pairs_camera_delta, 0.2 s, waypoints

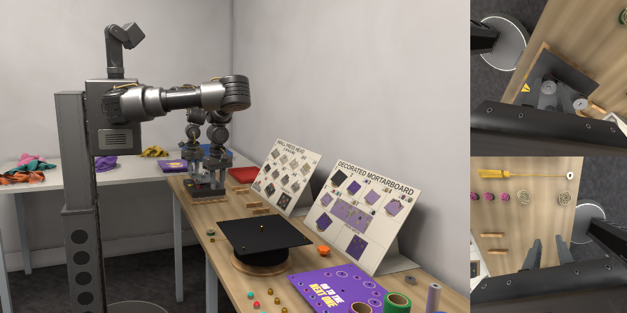R -70 116 1423, -1 97 23, -84 12 -54, 29. L -210 80 1806, -1 97 23, 79 -14 60, 28. Base. Camera 611, 1 -97 -23

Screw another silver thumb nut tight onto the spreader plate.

R: position x=+0 y=+0 z=+0 | L: position x=+0 y=-1 z=+0 rotation rx=-0.3 ry=+29.2 rz=+7.0 grip=-28 | base forward=+0 left=+0 turn_left=+0.0
